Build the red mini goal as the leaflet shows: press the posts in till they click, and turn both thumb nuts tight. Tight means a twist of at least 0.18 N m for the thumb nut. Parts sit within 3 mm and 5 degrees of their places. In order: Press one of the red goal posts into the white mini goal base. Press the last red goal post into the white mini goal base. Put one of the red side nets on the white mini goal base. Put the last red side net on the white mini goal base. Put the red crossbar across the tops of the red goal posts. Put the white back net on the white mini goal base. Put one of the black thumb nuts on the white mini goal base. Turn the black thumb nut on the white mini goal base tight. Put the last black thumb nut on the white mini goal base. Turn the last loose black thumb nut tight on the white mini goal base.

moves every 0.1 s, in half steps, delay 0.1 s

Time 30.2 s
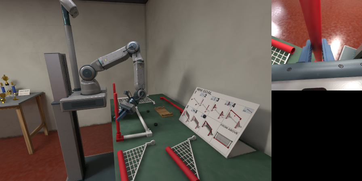C514 R468589418434548441433500575020e498482493

hold
hold
R500510500
R500520500
R500526500
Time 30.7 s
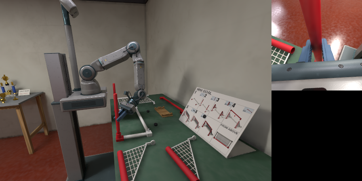C514 R468590418435548441433500575020e498483493

R500524500
R498522499
R500520500
hold
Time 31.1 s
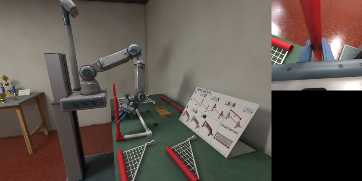C514 R468594418434547441433500575020e500487492

R500520500503500499500
hold
hold
R501512498
R501504498
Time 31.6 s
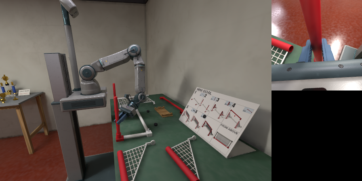C514 R468594418434546441434500575020e500488492

R500496500
R500490500
hold
hold
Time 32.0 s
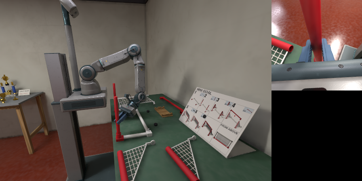C514 R468594418434547441434500575020e500487492

hold
hold
R499502497
R499506497501500498528
R501506498
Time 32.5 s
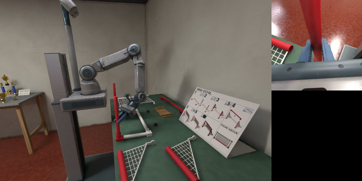C514 R468594418434548442434500575020e500487492

hold
hold
R501498503
R512492510
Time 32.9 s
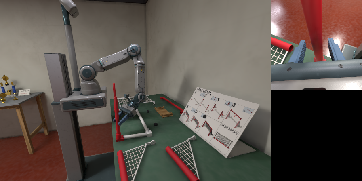C514 R468594418434548442434500575048e500487492

R523484520
R531474529
R534466532
R531466529
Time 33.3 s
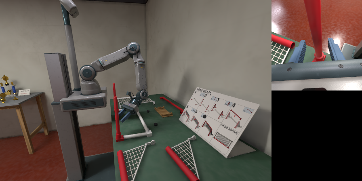C514 R472590422434548442434500575048e498484494

R522474522
R512486510
hold
hold
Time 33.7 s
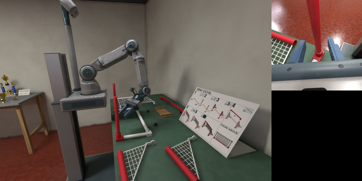C514 R477585426434548442434500575048e496479496

R500500500
R503500499500498500508
R514498490503494497500
R528498478505488491500
R545496464507482485500
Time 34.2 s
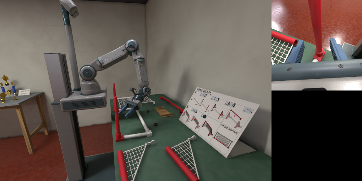C514 R478585425436549441432500574056e495478496

R559496454510476482500
R570496447512472481500
R573496443514470481500
R573496443514470481500
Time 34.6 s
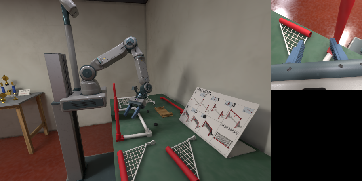C514 R489585416452559436422504562056e493474492

R573498443517470480500
R573500443517470480500
R573500443518470483500
R574500446518470485500
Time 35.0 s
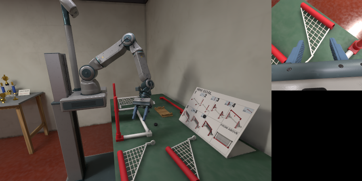C514 R504584404474572435411509545056e491469484

R572500445519470485500
R571502447521470486500
R570504447521470486500
R570506447521470488500
